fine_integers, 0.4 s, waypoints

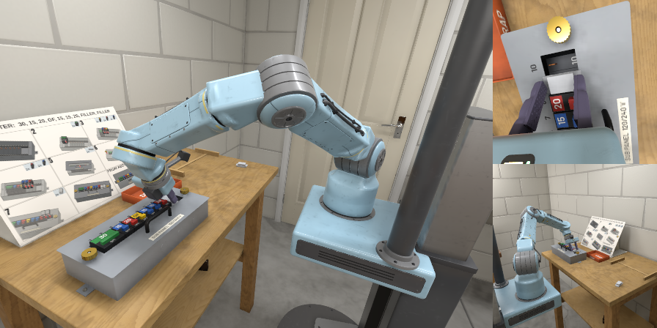R 507 291 981, 0 -50 -87, -100 0 0, 39. Camera 104 747 1325, 35 -86 -37, -91 -40 6
50650,29095,98088,19290,-19234,5183,3878

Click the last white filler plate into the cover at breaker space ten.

50771,28355,100744,19607,-19497,5190,4178
